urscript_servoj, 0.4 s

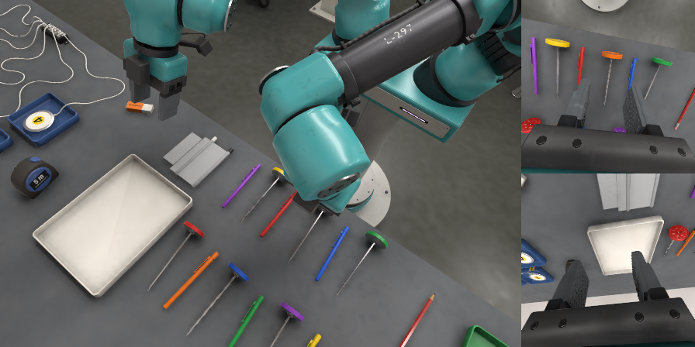R joints -8 36 91 -32 41 23, 733 -242 168, 31 2 -95, -7 100 0, 57. L joints -19 52 68 -11 88 27, 675 91 155, -37 0 -93, -3 100 1, 45. Camera 962 156 624, -45 -29 -85, -63 77 7
servoj([-0.1383, 0.6365, 1.5865, -0.5595, 0.7174, 0.4068]) # right
rq_move(100) # right
servoj([-0.3238, 0.9060, 1.1836, -0.1844, 1.5319, 0.4726]) # left
rq_move(134) # left

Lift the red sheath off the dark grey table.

servoj([-0.1516, 0.6515, 1.6082, -0.6240, 0.6417, 0.4730]) # right
servoj([-0.3458, 1.0453, 1.0391, -0.0996, 1.6572, 0.5045]) # left
